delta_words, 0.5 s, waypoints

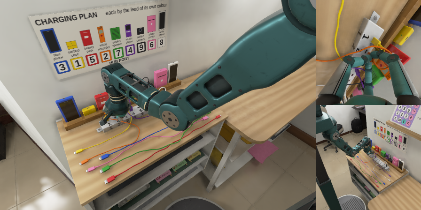R -183 533 532, -30 86 42, -45 -52 73, 4, tips 0 1 147, 13 7 151, -13 7 151. Base. Camera 592, 1 67 74, 100 -1 0

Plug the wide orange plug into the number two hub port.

R down 6 near 1 tipaway 0 open 17t500516488i470482476m530483476 B500500500
